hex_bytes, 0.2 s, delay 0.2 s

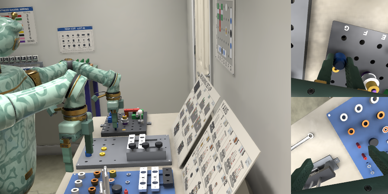R -211 432 946, 0 100 0, 30 0 95, 110. L -172 565 1589, 0 100 0, 2 0 100, 24. Base. Camera 599, -2 27 96, 100 6 0

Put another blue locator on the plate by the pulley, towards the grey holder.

8008008008008008000008107FF804800800800FFF800800800
